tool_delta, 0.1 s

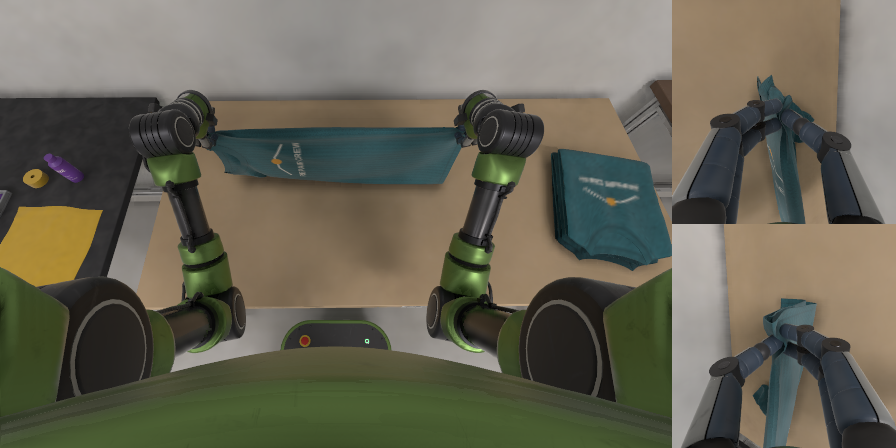R 307 570 496, 14 90 42, 20 39 -90, 0, tips 0 -10 144, 12 4 146, -12 4 146. L -304 569 496, -14 89 42, 21 -39 90, 0, tips 0 5 146, 12 -11 147, -12 -9 146. Base. Head 0 66. Camera 840, 0 91 40, 100 0 0

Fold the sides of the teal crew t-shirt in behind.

R489538514496503498500t500521488i500483491m500482491 L490462514504503502500t500475485i500520490m500515493 B500500500
